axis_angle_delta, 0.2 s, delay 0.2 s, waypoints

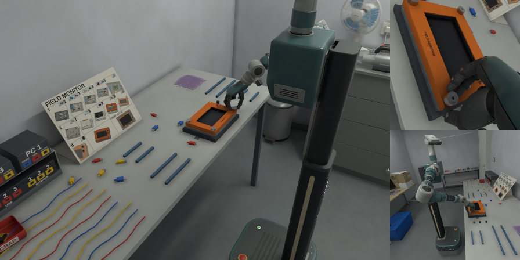R 379 -258 868, 0 -1 -100, 75 66 -1, 24, tips 15 27 124, 24 66 125, 6 66 125, -10 41 61, -22 41 54. Base. Camera -195 1072 1715, 43 -70 -57, -86 -51 -2

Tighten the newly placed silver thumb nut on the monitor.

position: 0.1 0.0 0.1; rotation: 0.00 0.00 1.00 27.2; gripper: 2.4; thumb: 0.0 -0.1 0.0; index: 0.0 -0.1 0.0; middle: 0.0 0.0 0.0; ring: 0.0 0.0 0.3; little: 0.1 -0.2 0.4
base: 0.0 0.0 0.0
